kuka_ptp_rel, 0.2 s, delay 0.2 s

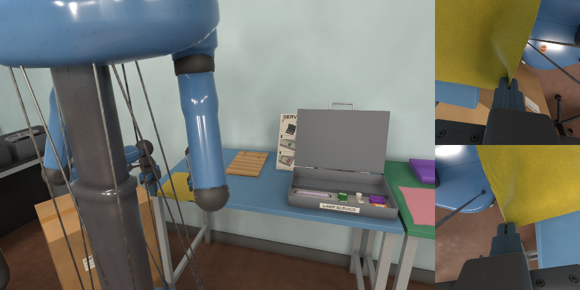R joints -32 -28 125 -3 -92 -58, 251 -121 30, 9 -1 -100, 100 0 9, 2. L joints -34 -28 124 -3 -92 -56, 253 112 31, 9 0 -100, -100 0 -9, 2. Torso joints 707. Base. Camera -648 -550 647, 87 33 -35, 34 -94 -6

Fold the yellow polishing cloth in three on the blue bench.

R: PTP_REL {A1 0.11, A2 -0.01, A3 0.07, A4 0.00, A5 -0.04, A6 -0.12}
R: GRIP(0.0)
L: PTP_REL {A1 -0.06, A2 -0.03, A3 0.03, A4 -0.01, A5 0.01, A6 0.06}
L: GRIP(0.0)
